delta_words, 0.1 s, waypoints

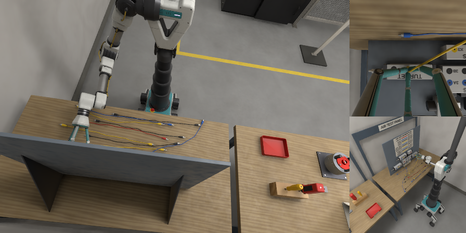R -382 1047 268, -9 24 -97, 85 -48 -20, 3, tips 0 -6 199, 8 3 197, -8 5 196. Base. Camera 1964, 12 89 44, 99 -13 0

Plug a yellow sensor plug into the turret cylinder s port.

R right 1 away 1 tipaway 1 open 3t500512496i483491492m516491493 B500501500
